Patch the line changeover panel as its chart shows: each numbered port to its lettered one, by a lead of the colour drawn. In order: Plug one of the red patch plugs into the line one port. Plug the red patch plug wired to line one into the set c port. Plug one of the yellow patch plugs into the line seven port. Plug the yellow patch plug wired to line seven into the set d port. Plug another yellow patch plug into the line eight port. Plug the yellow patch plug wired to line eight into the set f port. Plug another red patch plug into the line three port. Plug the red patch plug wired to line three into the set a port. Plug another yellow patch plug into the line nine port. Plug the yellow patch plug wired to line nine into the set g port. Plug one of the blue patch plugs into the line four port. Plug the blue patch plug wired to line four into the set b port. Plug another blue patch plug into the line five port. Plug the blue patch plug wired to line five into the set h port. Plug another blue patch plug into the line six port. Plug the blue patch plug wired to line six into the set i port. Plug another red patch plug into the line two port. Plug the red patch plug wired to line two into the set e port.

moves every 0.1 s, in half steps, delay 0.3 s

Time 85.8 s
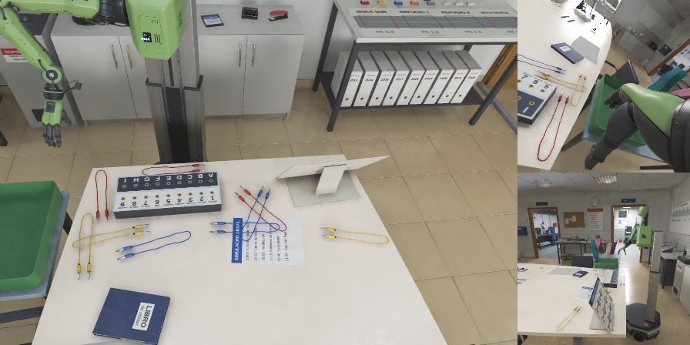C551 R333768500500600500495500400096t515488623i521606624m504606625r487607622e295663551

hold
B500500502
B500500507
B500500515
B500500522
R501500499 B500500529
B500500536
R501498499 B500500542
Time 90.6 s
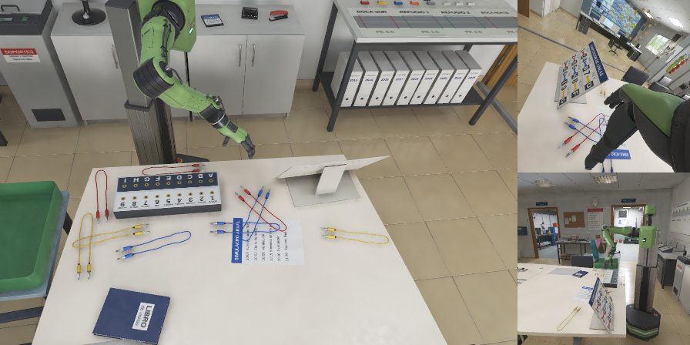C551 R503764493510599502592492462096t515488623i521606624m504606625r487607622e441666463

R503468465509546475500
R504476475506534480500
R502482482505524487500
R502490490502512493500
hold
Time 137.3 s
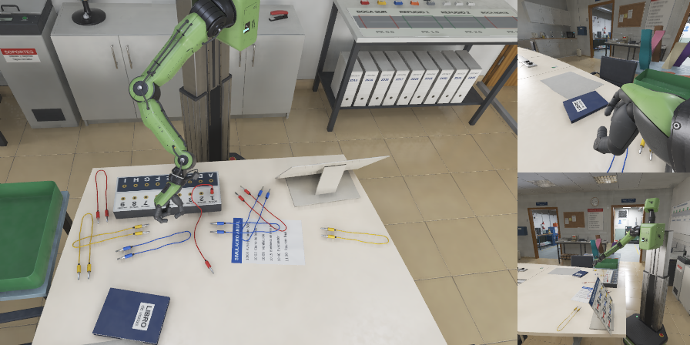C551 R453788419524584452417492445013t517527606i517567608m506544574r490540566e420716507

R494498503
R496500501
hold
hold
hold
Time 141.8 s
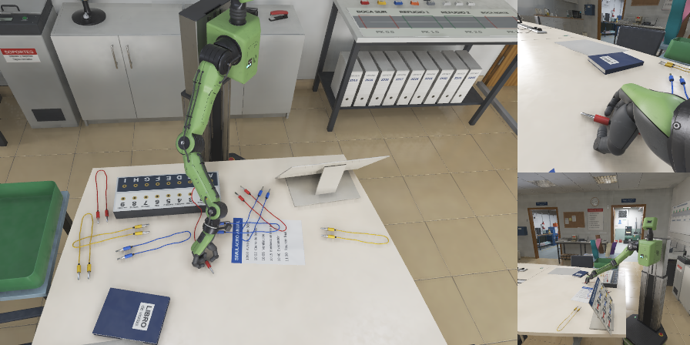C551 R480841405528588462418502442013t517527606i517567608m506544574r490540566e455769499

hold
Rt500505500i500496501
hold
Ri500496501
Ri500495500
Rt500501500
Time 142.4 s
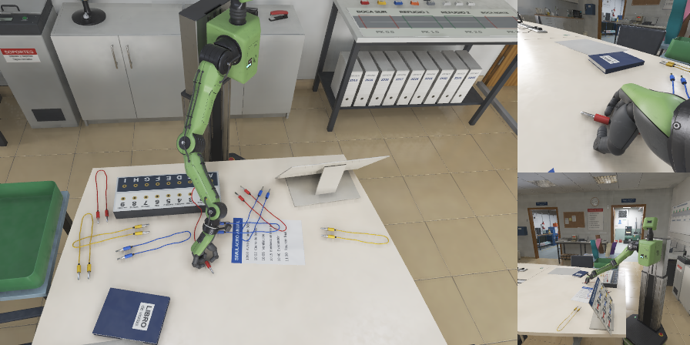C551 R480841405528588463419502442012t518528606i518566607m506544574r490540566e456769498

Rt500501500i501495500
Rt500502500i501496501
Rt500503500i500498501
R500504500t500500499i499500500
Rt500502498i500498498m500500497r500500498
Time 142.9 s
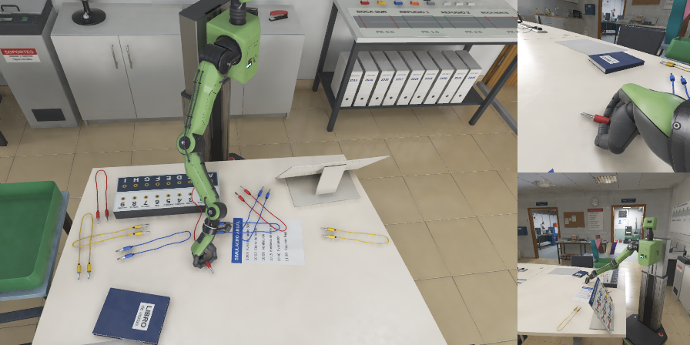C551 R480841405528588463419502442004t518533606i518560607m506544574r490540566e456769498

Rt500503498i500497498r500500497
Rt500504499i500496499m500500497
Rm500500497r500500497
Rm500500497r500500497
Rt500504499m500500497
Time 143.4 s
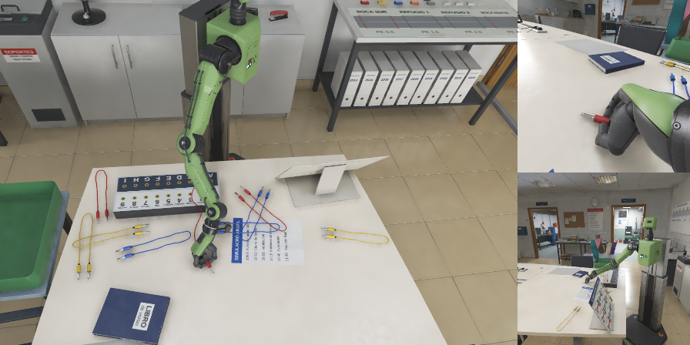C551 R480841405528588463419502442003t518534605i518559606m506544572r490541564e456769498

Ri501496499m500500497r500501497
hold
Rm500500497r500501497
hold
R500500503
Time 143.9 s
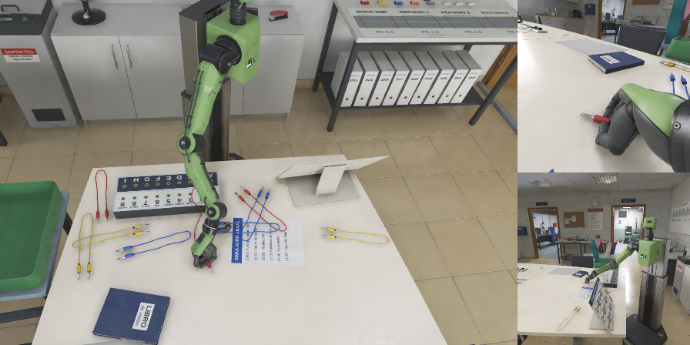C551 R480841405529588463419502442002t518534606i519558607m506544567r490541559e456769498

R500492503m500501498r500501499e501490501
R500480500e503476500
R500464500500500500500t501502499i500497499m500501499e501464499
R499454501t501501499i500498499m500500502r500500501e497458500
R499446501m500499503r500499503e494454500
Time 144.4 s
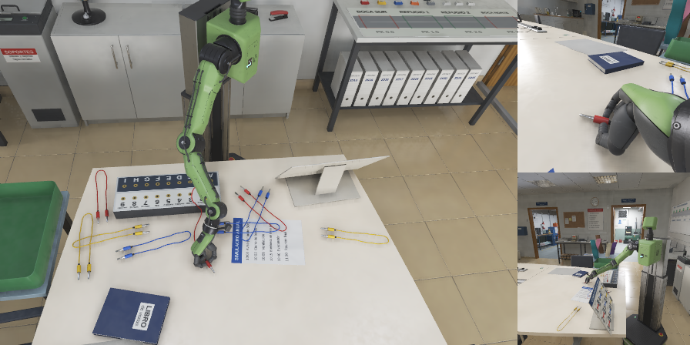C551 R480840405528588463418502442002t517534606i519558608m506544564r490542556e456769499

R500446500m500499503e494454500
R500450500m500500503e497456500
R499456501e500456500
R499454501e500456500
R500454500e500456500
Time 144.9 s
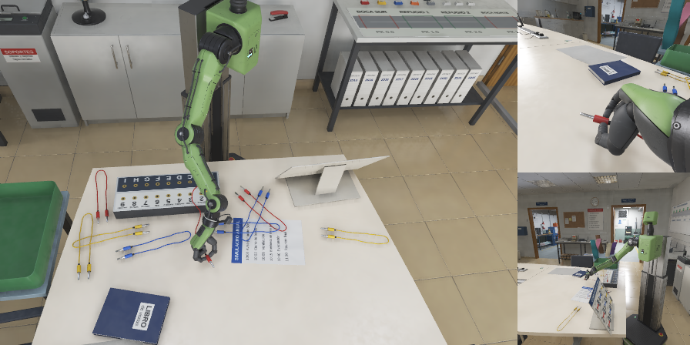C551 R480827405528588462418501442003t518534606i518559608m506544566r490542559e455757499

R499456499e501456499
R500454500r500500501e500456500
R500452500e497456500
R499454501e499456499
R499454501e500456500
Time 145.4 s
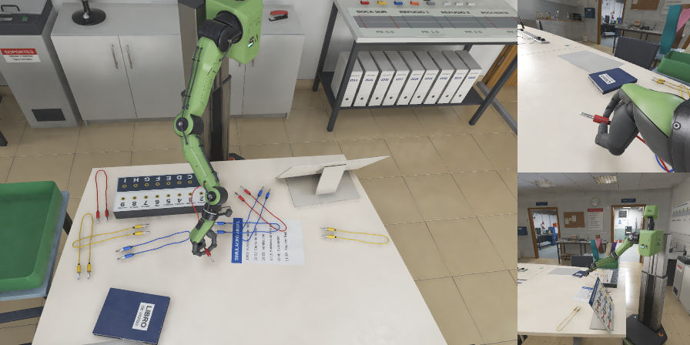C551 R480815405528588462418501442003t518534606i518559608m506544568r490542559e455745498

R500456500e500456500
R500456500e501456499
R500462500e503458500
R500470500e508464500
R501482501e506478500
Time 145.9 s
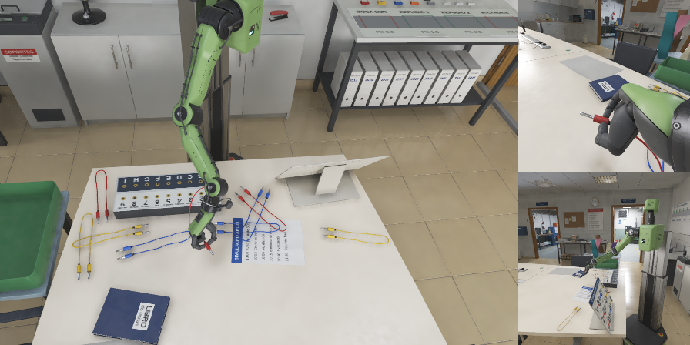C551 R480802405528588462418501442003t518534606i518559608m506544568r490542560e455732498

hold
hold
hold
hold
hold
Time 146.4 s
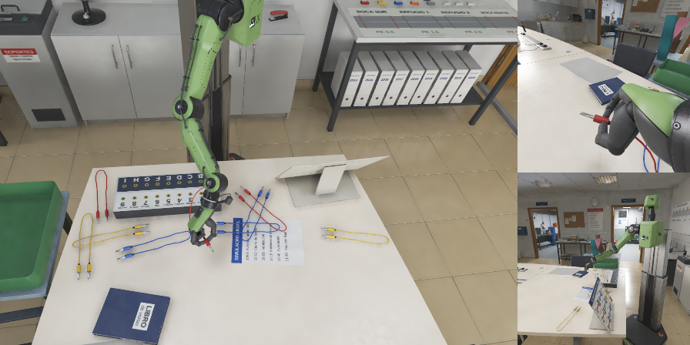C551 R480797405528588463418502442003t518534606i518559608m506544568r490542560e456724499

hold
B494500500
B481500500
B468500499
B464500498
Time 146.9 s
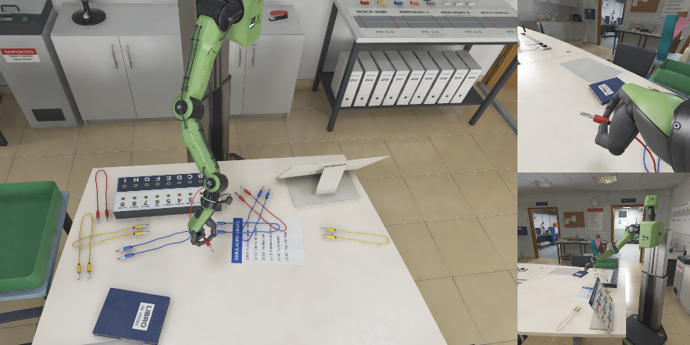C551 R480797405528588463418502442003t518534606i518559608m506544568r490542560e456725499

Rt499501500i500497498 B472500498
B487500498
hold
hold
hold
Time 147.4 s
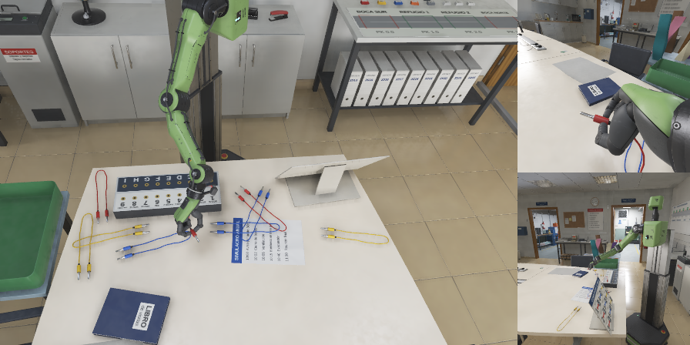C551 R466796414529588463418502442003t518533606i518559607m506544568r490542560e444725506

hold
hold
R499498501
hold
hold
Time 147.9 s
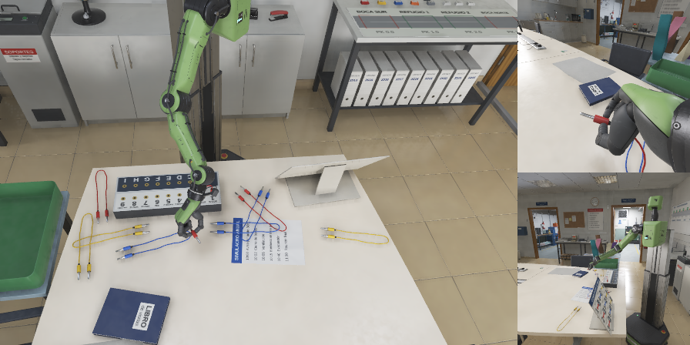C551 R467797413528588463418502442003t517533607i518558607m506544568r490542560e444725506

hold
hold
hold
hold
R499502499500486506500t501503499
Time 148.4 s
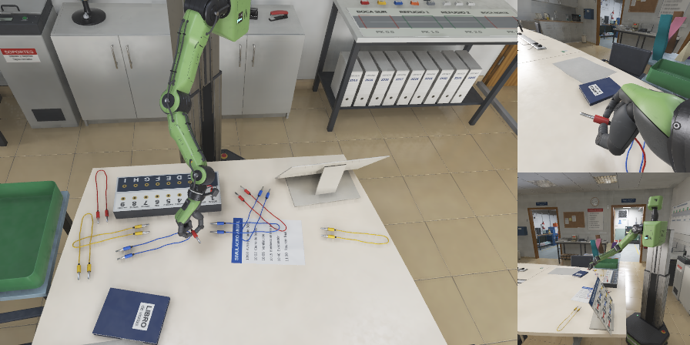C551 R468797413528588463418502442003t517533607i518558607m506544568r490542560e444725506

R493504498500472511500t501506497i501494497
R487506501498458518500t501510495i502491495m500500498r500500499
R483506502496444523500m500500497r500501497
R483506505495438527500
R484504509493436531500t501510495i501490495m500500497
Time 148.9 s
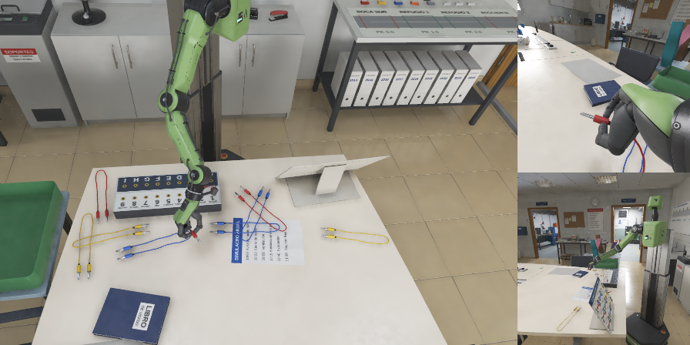C551 R467798413528590467428497431002t518534606i518558607m506544568r490542560e442724507

R484502512492434532500t502512494i502488494m500501498r500500499
R484502515491434531500t501510495i502490495m500501498r500501499
R482500519488436531500t501512494i502489493
R482500522488436531500t502514493i502487492
R482498525485436531500t502516491i503485490
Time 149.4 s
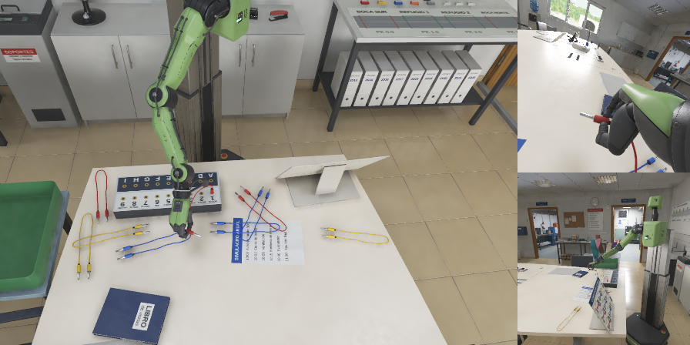C551 R462799415519595476483479404002t518535606i519557607m506545563r490543557e432721508

R482498528484436529500t503518490i504483489
R481496532482436531500t503520488i504482487
R479494536481436529500
R480494540479436525500
R479492545478436523500
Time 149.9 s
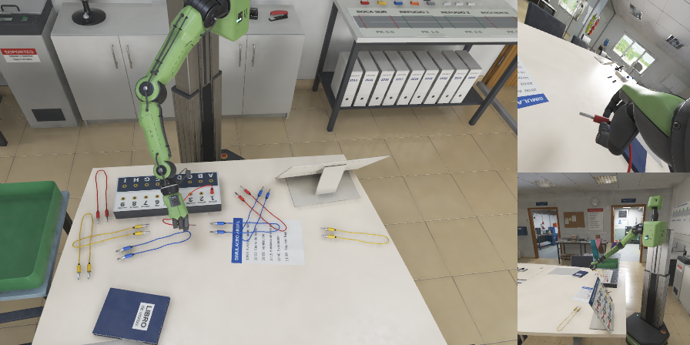C551 R457799422507595470548470417001t518535606i519557607m506545563r490544556e423717510

R479492550477434522500
R478490556475434520500
R478490562475434518500
R478488570474434513500
R479488583474432508500
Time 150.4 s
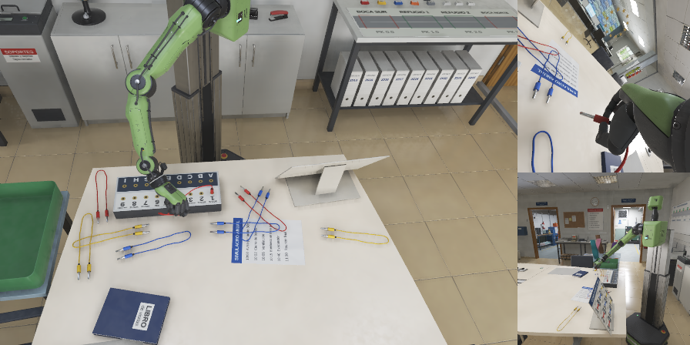C551 R451797433509588454592475469001t518535606i519557607m506545563r490544556e414711512

R477486595473432501500
R480488610472436493500
R485490624471442486500
R497496632468452478500
R510504630465466475500
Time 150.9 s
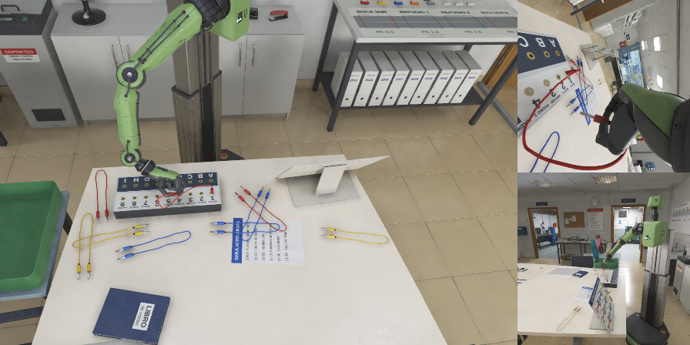C551 R446794454535575445592483535001t518535606i519557607m506545563r490544556e406705515

R525524611462486480500
R534540586461502487500
R535544555469510496500t502518490i503483488r500500499
R527540532480510502500i504482488
R517522515490506504500t503519489i504481487
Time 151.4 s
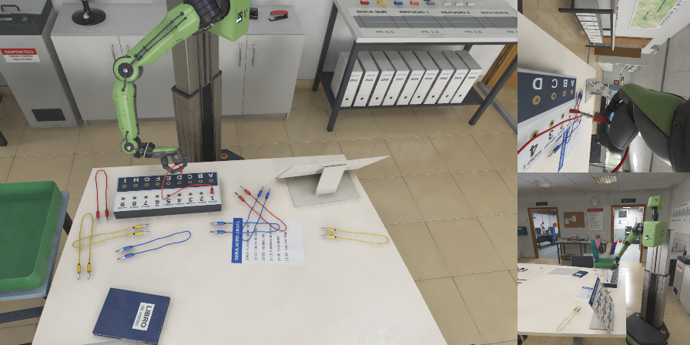C551 R449796486563547438574487566001t518535606i519557607m506545563r490544556e399709530

R504508504t502518490i503483488
Rt502516492i503485490
Rt501511495i502488493m500500499
Rt501508497i501491495
R503510500501504501500i499491494
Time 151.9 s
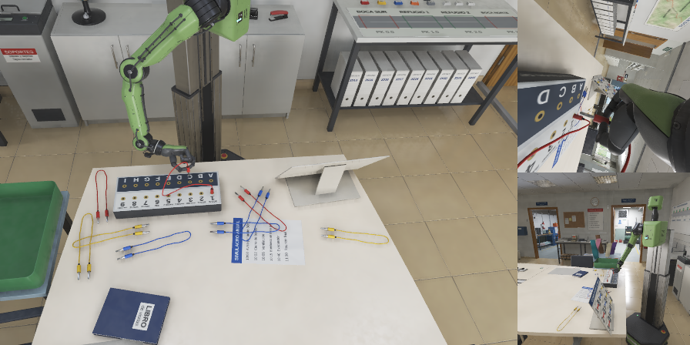C551 R453802492559538429578497563001t518535606i519557607m506545563r490544555e401717540

R503522500503508506500
R504532499503512509500
R504534499503514509500
R503532500501512504500
R500524500501510501500
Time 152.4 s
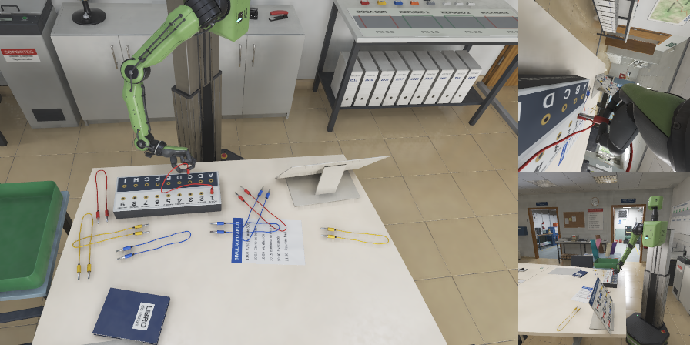C551 R453805492555541427581498559002t518534607i519557607m506545562r490544555e402718541

R501514501
R500504500
Rt502509495i501491495m500500501
hold
hold
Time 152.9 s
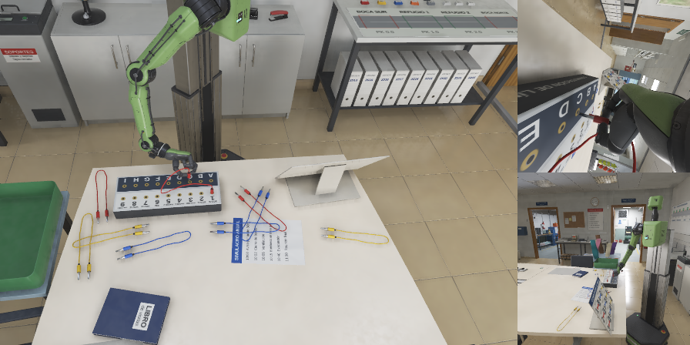C551 R454812492547543423585499552002t518534607i519557607m506545562r490544555e405723544

hold
R501502499499500499500
R501506499497502497500
R503510500499504499500
R501512501499504501500
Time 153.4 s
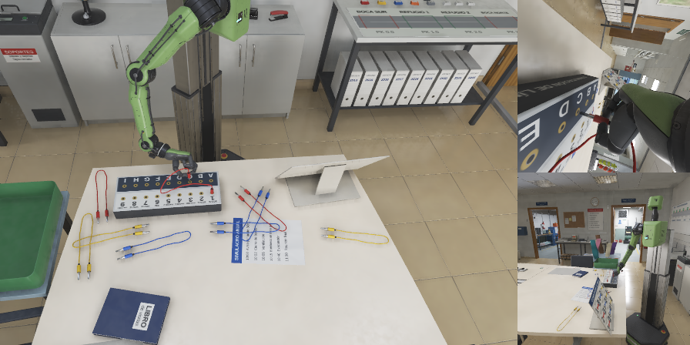C551 R454812491547543423585500552002t518534606i518557607m506545562r490544555e405723544

R500510500499504501500
R500508500
hold
hold
hold
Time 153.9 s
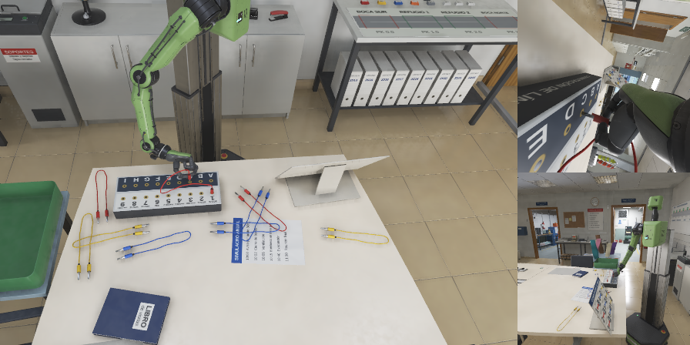C551 R454814491545541421587500550002t519534606i518557607m506545563r490544555e408726545

R499504501500502500500
R499506501
R500510500500504500500
R500514500500506500500
R500518500500506500500t501510496
R500520500500506500500t502512494i503489493
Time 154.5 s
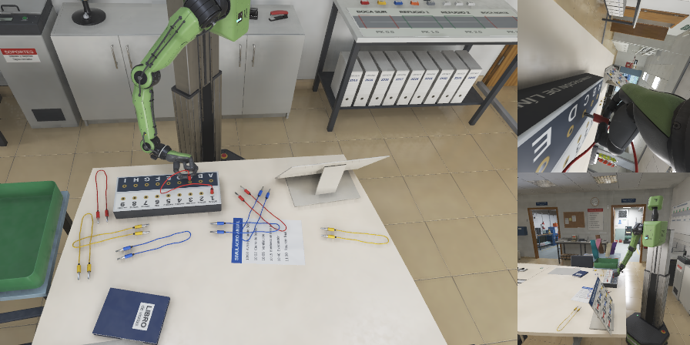C551 R454815491544541420587500549002t519534606i518557607m506545563r490544555e409727546

R499520499500506500500t502514493i503487492
R497522500501506501500t503516492i502484490
R497524500500506503500t504517492i499481487
R499520499499506501500t505519490i504481486
R499514499i504481487
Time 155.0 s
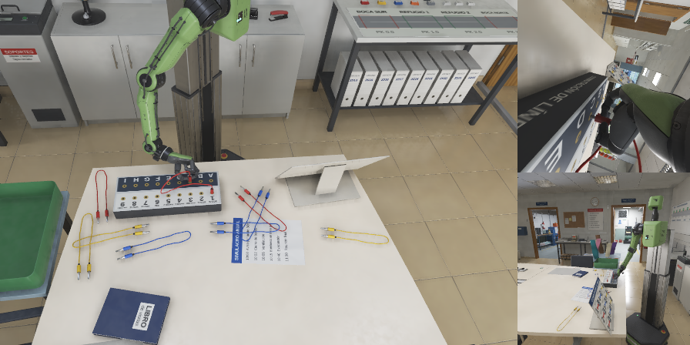C551 R454819491541541418590499544002t517535605i524558608m506545563r490544555e414731546

R499510499
R499508499500502500500
hold
hold
R499506499t505514493i503485490
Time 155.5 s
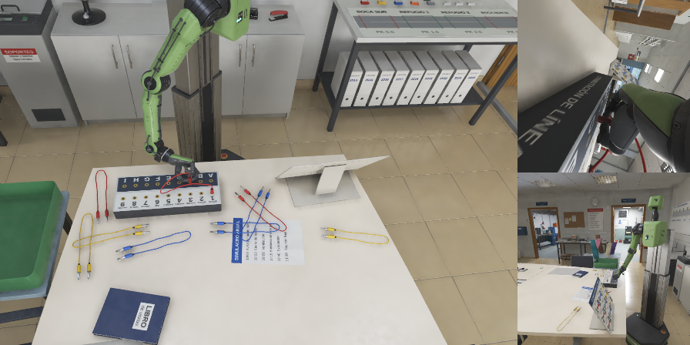C551 R454822491537541417591500541001t516536605i519558607m506545563r490544555e418734547

R499504499t502505498i501494497
Rt500499500i500501500
R499502499t500498501i500502500
Rt501496500i500503500
R500498497500500500500t500495502i499503500
R500496500t501494502i499507500m500499505r500498504
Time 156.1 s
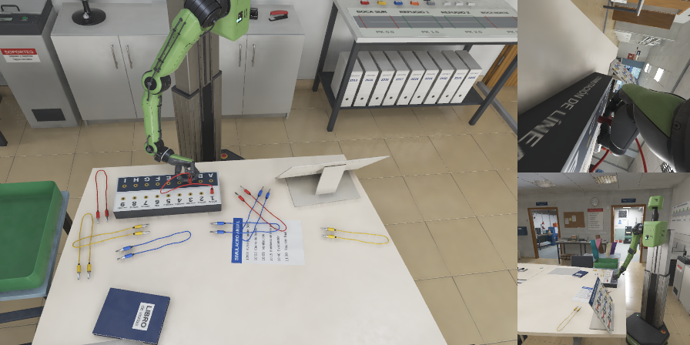C551 R454823491537541417591499541002t515535605i518559608m506545563r490544555e418734547

R498494504500498500500t501496501m500498507r500499505
R492484518500494500500i500503500m500498507r500499505
R482468533501488499500m500500506r500499506
R473444547504480496500t501500500m500500505
R471420554504472493500r500499504
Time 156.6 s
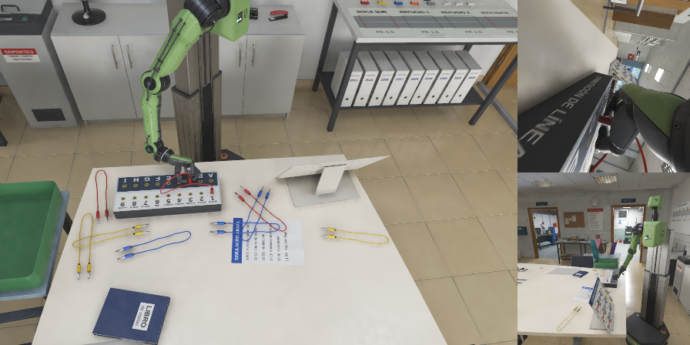C551 R453822491538541417591499541012t516528607i517566608m506544567r490542559e417733547

R476410545505468490500r500499502
R482412531505468487500
R488428522503474489500
R492448515502482490500
R496472507499490493500
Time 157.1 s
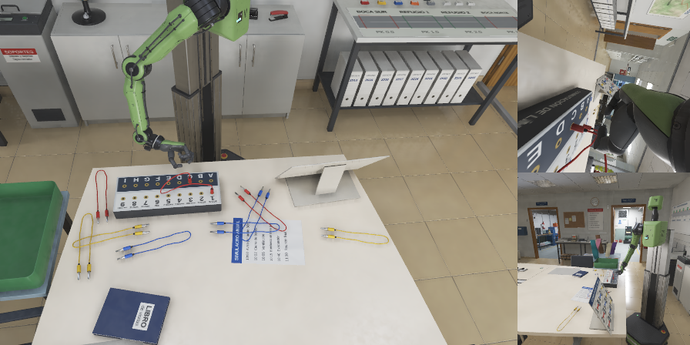C551 R448806503555542428581494558013t517527606i518567608m506543574r490541565e399718548

hold
hold
hold
hold
hold
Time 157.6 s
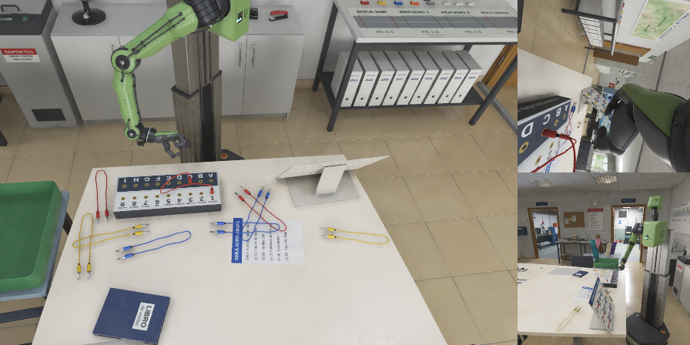C551 R446795507568539438571488569013t517527606i518567608m506543574r490540566e394709544

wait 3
R503478497499492493500
R504452496495482486500
R499424496494470479500
R496404496497462473500
R492400497502460473500
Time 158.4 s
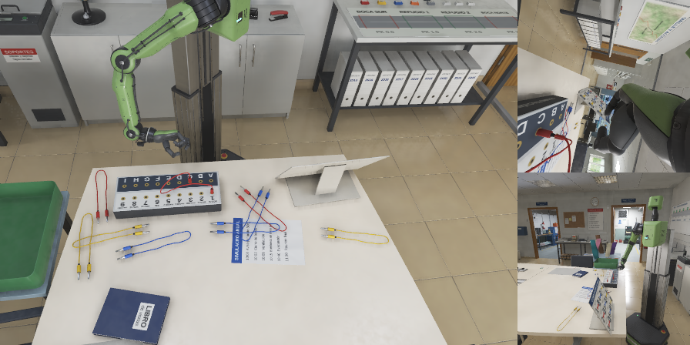C551 R447791507572535440567486572013t517527606i518567608m506543574r490540566e394709543

R490406495505462476500
R492426497506470480500
R494446497506480486500
R497470500503488492500
hold
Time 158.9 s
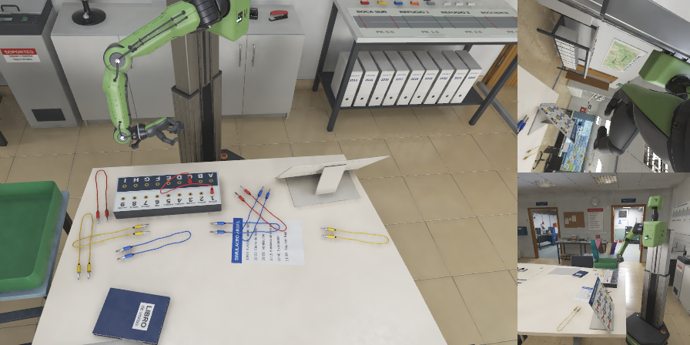C551 R445767507593517468536474590013t517527606i518567608m506543574r490540566e393697529

hold
hold
B500500503
B500500511
B500500523
R504500499 B500500536
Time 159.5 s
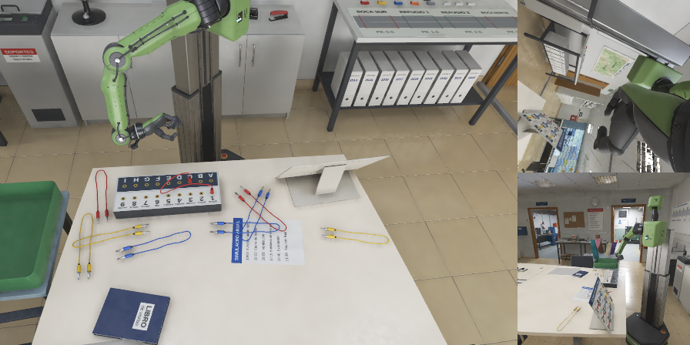C551 R445761507596513475528471591013t517527606i518567608m506543574r490540566e394694525

B500500547
B500500557
B500500564
B500500570
B500500574
